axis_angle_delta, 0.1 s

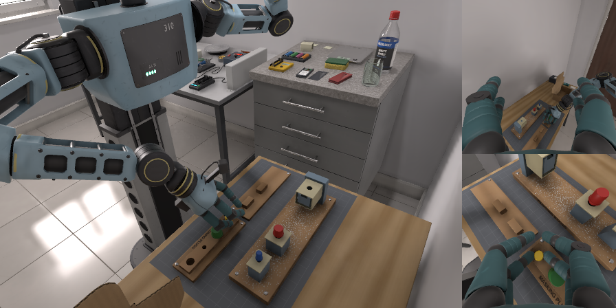R 449 -149 42, 41 48 -78, 76 -65 0, 9, tips 18 -14 130, 19 12 130, -19 14 131, -19 -15 131. L 342 116 515, 60 -79 -9, -80 -61 4, 112, tips 19 66 131, 19 -66 131, -19 -66 131, -19 66 131. Base. Camera 748 -482 534, -53 61 -59, 79 61 -7

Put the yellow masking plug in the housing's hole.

right position: 0.0 0.0 0.0; gripper: 0.3; thumb: 0.0 0.3 -0.1; index: 0.0 -0.4 -0.1; middle: 0.0 -0.5 -0.2; ring: 0.0 0.7 -0.2
